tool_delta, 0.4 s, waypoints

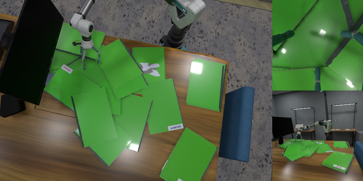R -337 1374 559, -12 88 -46, 25 47 84, 126, tips 0 -70 200, 60 35 199, -60 35 199. Base. Camera 1418, 1 97 25, 100 -1 0

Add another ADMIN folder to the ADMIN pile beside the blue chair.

R480546472500491485501t500500500i501500500m500500500 B500500500
